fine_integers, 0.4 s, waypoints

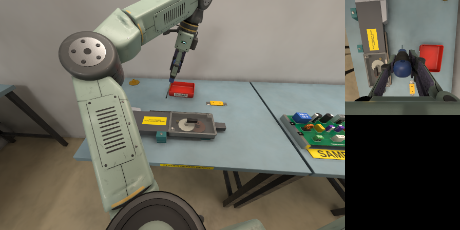R 725 -185 215, 10 25 -96, 91 -42 -1, 31. Base. Head -17 45. Camera 234 -24 458, 68 -21 -71, -29 -96 0
72507,-18484,21457,-24980,-15942,-3378,3053,0,0,0,-2962,7859

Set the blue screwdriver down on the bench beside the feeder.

69679,-27428,9033,-25281,-15939,-3276,0,5,-9,-1,-2958,7854
